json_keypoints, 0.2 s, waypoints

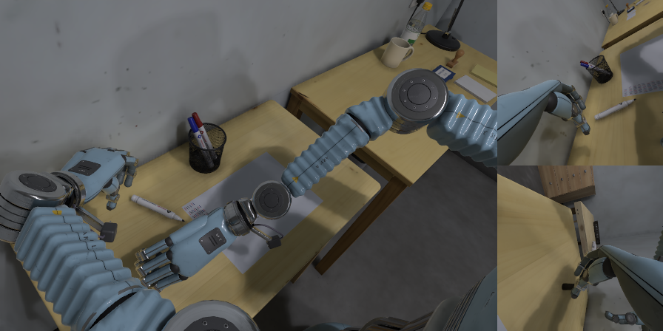R 543 298 45, 63 8 -77, -13 99 0, 34, tips 16 64 127, 25 114 127, 6 115 127, -11 115 122, -27 117 106. L 694 302 104, 0 0 -100, -58 81 0, 40, tips 16 -61 127, 25 -117 127, 6 -117 127, -11 -118 122, -28 -121 106. Camera 320 438 665, 36 -54 -76, -68 -71 18
{"right": {"points": [467.3, 288.1, 137.3, 546.8, 271.4, 45.0, 539.9, 324.6, 45.0], "thumb": [16.3, 64.2, 126.9], "index": [24.8, 113.9, 127.4], "middle": [6.4, 114.8, 127.0], "ring": [-11.2, 114.7, 122.4], "little": [-27.3, 116.7, 106.1]}, "left": {"points": [694.5, 301.6, 223.7, 676.8, 326.3, 103.8, 711.7, 277.6, 103.6], "thumb": [16.4, -60.9, 127.3], "index": [24.8, -117.2, 127.3], "middle": [6.4, -117.4, 127.3], "ring": [-11.2, -118.4, 122.4], "little": [-27.6, -120.7, 106.1]}}

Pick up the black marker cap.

{"right": {"points": [478.6, 290.9, 117.2, 557.9, 275.3, 24.9, 551.4, 326.5, 25.0], "thumb": [16.3, 64.7, 126.1], "index": [24.8, 113.5, 127.3], "middle": [6.4, 114.4, 127.0], "ring": [-11.2, 114.4, 122.4], "little": [-27.2, 116.5, 106.1]}, "left": {"points": [694.1, 302.3, 223.5, 677.1, 325.4, 103.2, 712.3, 277.0, 103.8], "thumb": [16.3, -61.2, 127.3], "index": [24.8, -117.1, 127.4], "middle": [6.4, -117.6, 127.3], "ring": [-11.2, -118.2, 122.4], "little": [-27.5, -120.9, 106.1]}}
